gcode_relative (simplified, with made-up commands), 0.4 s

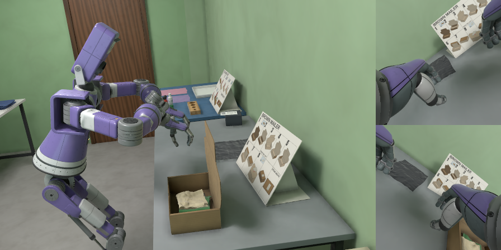R 503 -91 174, 9 0 -100, 100 -1 9, 40, tips 15 19 124, 21 74 126, 4 74 125, -12 75 122. L 503 94 173, 9 0 -100, -100 0 -9, 40, tips 15 -19 124, 21 -74 126, 4 -74 125, -13 -75 121. Base. Camera 465 -1592 779, 5 94 -33, 99 -8 -9

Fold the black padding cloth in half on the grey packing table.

T1 G91 G1 X0.0 Y0.0 Z0.0 A0.0 B0.0 C0.0 S40.1
T2 G91 G1 X0.0 Y0.0 Z0.0 A0.0 B0.0 C0.0 S40.1
M100 (base) 1.6 25.1 -0.1
